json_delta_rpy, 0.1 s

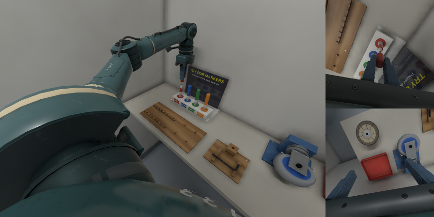R 508 -204 266, 0 0 -100, 0 100 0, 110. L 548 475 169, 0 -1 -100, 94 35 0, 17. Base. Head 51 41. Camera 82 65 475, 47 59 -66, 78 -62 0

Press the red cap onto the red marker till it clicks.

{"left": {"position": {"x": -0.4, "y": 0.7, "z": -7.9}, "rotation": {"roll": 0.3, "pitch": 0.3, "yaw": 0.0}, "grip": 0.00}}
